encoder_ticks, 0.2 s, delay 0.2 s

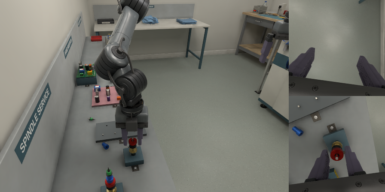R joints 26 38 -2 38 -62 -51 59, 456 -561 990, 0 0 -100, 36 93 0, 36. L joints 91 1 -109 76 -70 6 -49, 494 -31 1205, 0 -2 -100, -57 -82 2, 94. Torso joints 741. Base. Camera 872 -699 1436, -78 33 -53, 39 92 1
2348,2476,2029,2479,1347,1471,2718,36,3083,2061,802,2912,1252,2112,1488,94,741,0,0,2048

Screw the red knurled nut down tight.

2393,2523,1846,2460,1322,1608,2216,36,3083,2061,802,2912,1252,2112,1488,94,741,0,0,2048
